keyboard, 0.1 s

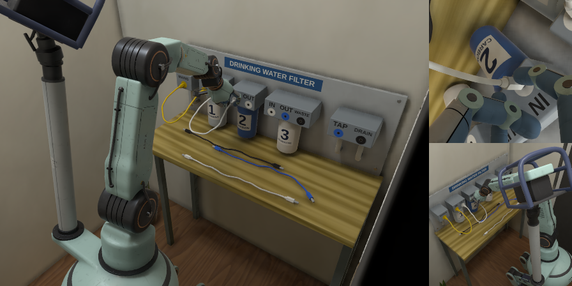R 49 626 1135, 34 81 48, 46 -59 67, 33, tips 0 28 103, 18 14 145, -20 9 146. Base. Camera 821, -1 58 81, 100 1 0

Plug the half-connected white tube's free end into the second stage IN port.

> x3
